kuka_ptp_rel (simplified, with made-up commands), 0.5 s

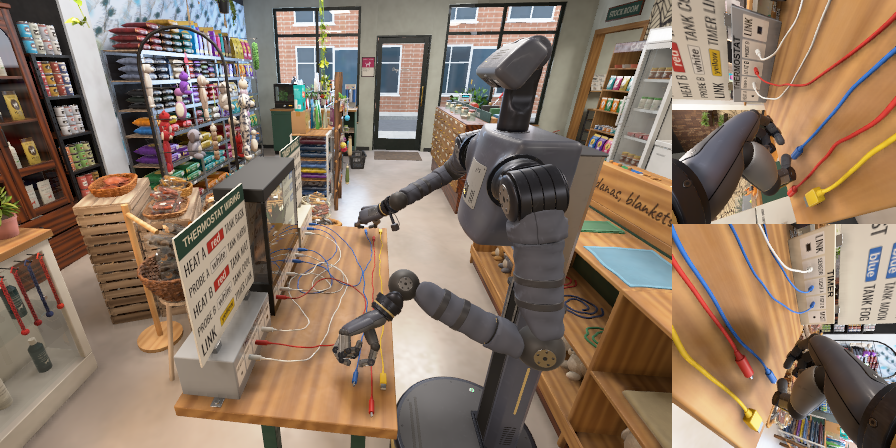R joints -15 65 -21 124 -5 -67 37, 407 -428 909, 10 -61 -79, 99 15 1, 7, tips 18 31 106, 18 63 108, 7 43 74, -10 41 66, -21 39 60. L joints -13 15 -8 126 -28 -78 -1, 410 336 908, 1 62 -78, -100 1 0, 7, tips 18 -31 106, 18 -63 108, 7 -44 74, -10 -40 66, -22 -39 59. Torso joints 800. Base. Camera 388 901 1526, 10 -91 -41, -99 -11 0

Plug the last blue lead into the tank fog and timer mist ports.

R: PTP_REL {A1 -0.07, A2 -0.35, A3 -0.13, A4 -0.64, A5 -0.44, A6 0.21, A7 0.14}
R: GRIP(7.2)
L: PTP_REL {A1 -0.37, A2 0.01, A3 0.10, A4 -0.39, A5 -0.20, A6 0.54, A7 0.43}
L: GRIP(7.4)
